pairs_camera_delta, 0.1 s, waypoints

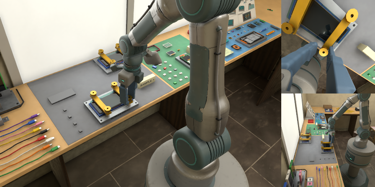R -42 10 1013, -6 73 68, 53 -55 64, 33. Base. Camera 760, 6 -73 -68

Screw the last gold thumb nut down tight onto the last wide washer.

position x=+1 y=+1 z=+0 rotation rx=+0.0 ry=-1.1 rz=-1.1 grip=-1 | base forward=+0 left=+0 turn_left=+0.0
